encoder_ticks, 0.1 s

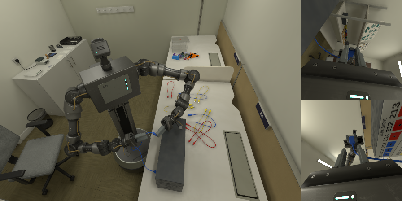R joints 19 30 -51 116 -11 4 -53, 443 23 296, 35 92 16, 4 16 -99, 34. L joints 68 55 -101 115 7 13 -32, 488 100 308, 24 -96 -14, -4 -15 99, 20. Torso joints 810. Base. Camera 924 -139 1127, -63 31 -71, 52 85 -9
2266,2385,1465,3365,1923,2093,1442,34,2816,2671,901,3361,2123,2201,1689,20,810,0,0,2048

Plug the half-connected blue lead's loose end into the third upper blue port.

2274,2371,1462,3359,1921,2084,1440,34,2816,2671,901,3361,2122,2201,1690,0,810,0,0,2048
